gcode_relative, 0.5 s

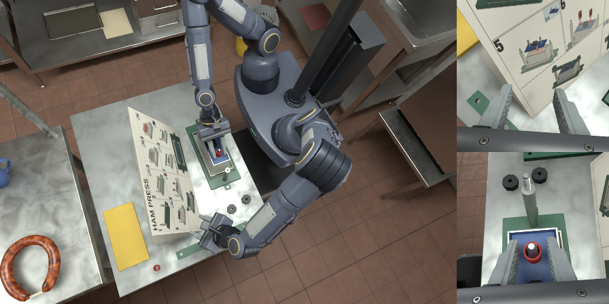R 344 99 126, 0 65 -76, 100 0 0, 32. L 511 316 140, 39 -51 -77, -79 -61 0, 48. Base. Camera 553 422 1102, -23 -30 -93, -91 40 10

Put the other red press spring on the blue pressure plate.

T1 G91 G1 X2.7 Y-27.8 Z57.4 A-0.1 B0.0 C-1.0 S31.9
T2 G91 G1 X100.6 Y72.0 Z-18.4 A0.2 B-0.2 C13.8 S48.0
